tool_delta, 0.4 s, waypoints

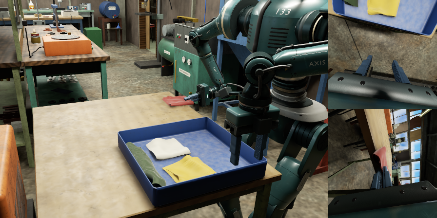R 124 513 1412, -91 16 -38, -15 -99 -6, 5. L 198 354 598, 0 100 -1, 93 1 38, 57. Base. Camera 518, 1 37 93, 100 -2 0

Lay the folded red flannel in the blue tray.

R500501499500500500501 L500500500 B500500500
